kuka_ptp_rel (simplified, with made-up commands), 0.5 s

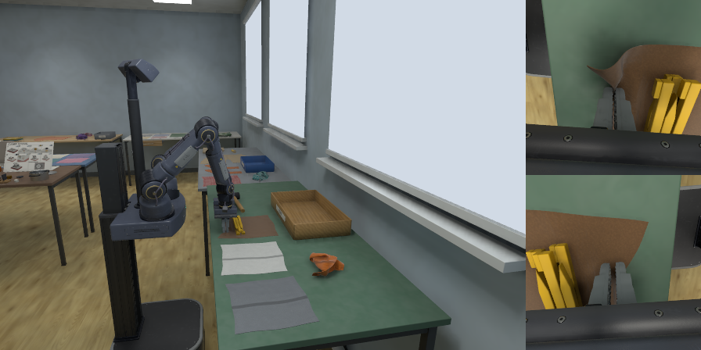R joints -13 48 -5 118 -41 25 -42, 381 -125 19, -2 1 -100, -100 -1 2, 6. L joints -25 56 1 110 -39 30 -28, 380 16 17, -2 0 -100, 100 1 -2, 2. Torso joints 594. Base. Camera 312 -1622 688, 17 95 -25, 99 -17 0

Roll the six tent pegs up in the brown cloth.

R: PTP_REL {A1 3.50, A2 -1.07, A3 4.53, A4 -3.56, A5 4.06, A6 7.90, A7 -4.97}
R: GRIP(0.0)
L: PTP_REL {A1 4.11, A2 -0.66, A3 4.35, A4 -3.76, A5 3.94, A6 7.63, A7 -5.23}
L: GRIP(5.5)
